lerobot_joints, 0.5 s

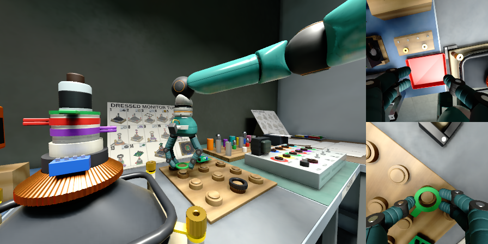R joints 118 44 -87 82 97 -80 -1, 565 -57 52, 0 0 -100, 44 90 0, 37, tips 0 -27 145, 12 27 147, -12 26 146. L joints 131 112 -78 131 -62 99 -30, 346 333 228, 0 0 -100, 17 -99 0, 53, tips 0 36 145, 12 -34 146, -12 -35 147. Torso joints 365. Base. Head -7 2. Camera 183 -11 197, 99 -12 -4, -12 -99 0
{"right_j1.pos": 118.2, "right_j2.pos": 44.2, "right_j3.pos": -86.9, "right_j4.pos": 82.4, "right_j5.pos": 97.5, "right_j6.pos": -79.9, "right_j7.pos": -1.1, "right_grip.pos": 29, "right_thumb_x.pos": 0.0, "right_thumb_y.pos": -27.4, "right_thumb_z.pos": 145.3, "right_index_x.pos": 11.5, "right_index_y.pos": 27.3, "right_index_z.pos": 146.5, "right_middle_x.pos": -11.5, "right_middle_y.pos": 26.2, "right_middle_z.pos": 146.4, "left_j1.pos": 131.4, "left_j2.pos": 111.5, "left_j3.pos": -77.8, "left_j4.pos": 130.7, "left_j5.pos": -62.3, "left_j6.pos": 99.1, "left_j7.pos": -30.4, "left_grip.pos": 42, "left_thumb_x.pos": 0.0, "left_thumb_y.pos": 35.7, "left_thumb_z.pos": 145.3, "left_index_x.pos": 11.5, "left_index_y.pos": -34.2, "left_index_z.pos": 146.5, "left_middle_x.pos": -11.5, "left_middle_y.pos": -34.8, "left_middle_z.pos": 146.8, "t1.pos": 365.3, "forward.pos": 0.0, "left.pos": 0.0, "turn_left.pos": 0.0, "pan.pos": -6.9, "tilt.pos": 2.1}

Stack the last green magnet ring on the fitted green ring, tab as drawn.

{"right_j1.pos": 129.8, "right_j2.pos": 44.8, "right_j3.pos": -83.7, "right_j4.pos": 93.7, "right_j5.pos": 105.9, "right_j6.pos": -86.2, "right_j7.pos": 44.6, "right_grip.pos": 18, "right_thumb_x.pos": 0.0, "right_thumb_y.pos": -18.9, "right_thumb_z.pos": 143.3, "right_index_x.pos": 11.5, "right_index_y.pos": 20.3, "right_index_z.pos": 144.5, "right_middle_x.pos": -11.5, "right_middle_y.pos": 19.6, "right_middle_z.pos": 145.4, "left_j1.pos": 131.4, "left_j2.pos": 111.5, "left_j3.pos": -77.9, "left_j4.pos": 130.7, "left_j5.pos": -62.3, "left_j6.pos": 99.0, "left_j7.pos": -30.4, "left_grip.pos": 43, "left_thumb_x.pos": 0.0, "left_thumb_y.pos": 35.3, "left_thumb_z.pos": 145.4, "left_index_x.pos": 11.5, "left_index_y.pos": -33.7, "left_index_z.pos": 146.5, "left_middle_x.pos": -11.5, "left_middle_y.pos": -34.2, "left_middle_z.pos": 146.9, "t1.pos": 365.5, "forward.pos": 0.0, "left.pos": -0.1, "turn_left.pos": 0.0, "pan.pos": -6.9, "tilt.pos": 2.1}
